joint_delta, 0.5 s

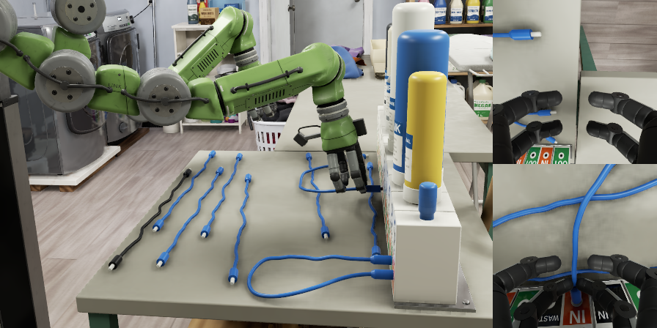R joints -22 51 13 39 138 109 82, 703 24 35, 26 -2 -97, 9 100 0, 26, tips 18 -21 130, 18 21 130, -18 8 144, -18 -10 144. L joints 32 -14 71 72 72 -151 -54, 477 400 90, 30 0 -95, 0 100 0, 26, tips 18 21 131, 18 -21 130, -18 -21 130, -18 21 130. Torso joints 607. Base. Camera 709 -1188 463, -17 94 -29, 98 17 -4

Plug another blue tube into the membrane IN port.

R507570447445528438526499t500500500i500500501m500481490r500517492 L497508494495496503499501t500500500i500500500m500500500r500500500 B500500500
